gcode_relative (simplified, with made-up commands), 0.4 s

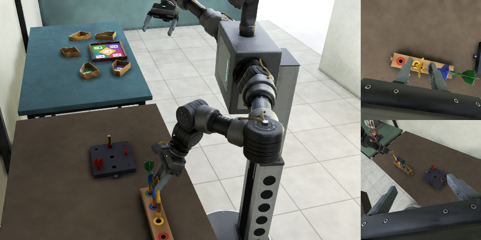R 403 -131 535, 38 69 -61, 87 -49 -1, 110. L 426 474 224, 47 10 -88, 20 -98 0, 36. Base. Camera 452 1421 1077, -8 -84 -54, -100 9 2

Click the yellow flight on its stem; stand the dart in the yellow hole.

T2 G91 G1 X-0.8 Y1.1 Z-6.1 A0.0 B0.0 C0.0 S0.3
